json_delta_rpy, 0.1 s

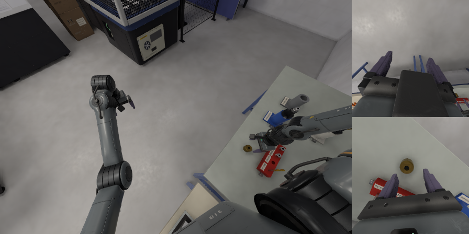R 134 -528 74, 0 0 -100, 89 -45 0, 66. L 635 86 221, 0 0 -100, 0 -100 0, 94. Camera 215 -27 800, 38 -19 -90, -45 -89 0

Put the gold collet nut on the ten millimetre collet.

{"right": {"position": {"x": -0.3, "y": 1.8, "z": -2.7}, "rotation": {"roll": 0.0, "pitch": 0.0, "yaw": 0.3}}}
